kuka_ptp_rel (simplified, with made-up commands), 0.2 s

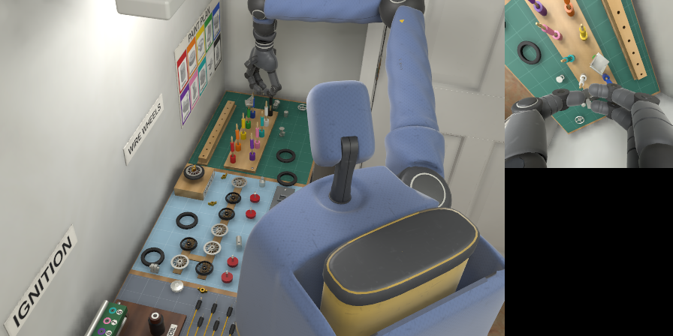R joints 119 33 -124 83 -75 25 123, 891 -306 141, 2 -1 -100, 97 23 1, 6, tips 0 -17 159, 15 9 159, -15 14 161. Torso joints 559. Base. Camera -551 520 1249, 66 -36 -66, -47 -88 1

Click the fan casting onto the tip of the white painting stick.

PTP_REL {A1 -0.03, A2 1.10, A3 0.83, A4 2.09, A5 -0.34, A6 -0.72, A7 3.32}
GRIP(0.0)
